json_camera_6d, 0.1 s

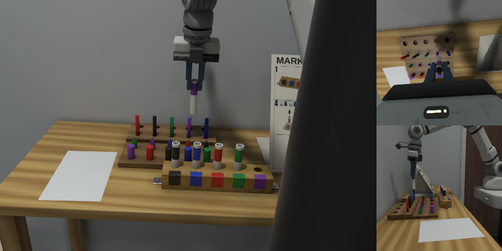R 16 -106 882, -4 85 53, 100 4 1, 17. Base. Camera 463, 4 -90 -43
{"arm": {"position": [0.016, -0.106, 0.882], "rotation": [0.018, -0.531, 0.847, 0.999, 0.042, 0.006], "gripper": 0.017}, "base": [0.000, 0.000, 0.000]}

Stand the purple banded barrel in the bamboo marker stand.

{"arm": {"position": [0.052, -0.087, 0.846], "rotation": [0.018, -0.527, 0.850, 0.999, 0.040, 0.004], "gripper": 0.000}, "base": [0.000, 0.000, 0.000]}
